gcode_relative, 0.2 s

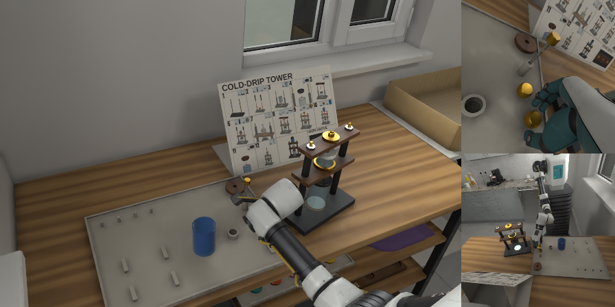R 575 -241 30, 0 0 -100, 82 -57 0, 38, tips 15 20 124, 24 74 125, 6 73 125, -10 40 66, -22 39 59. Base. Camera 11 274 825, 66 -45 -60, -54 -84 4

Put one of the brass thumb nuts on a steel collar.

G91 G1 X0.4 Y0.1 Z-2.5 A0.0 B0.0 C0.0 S38.2
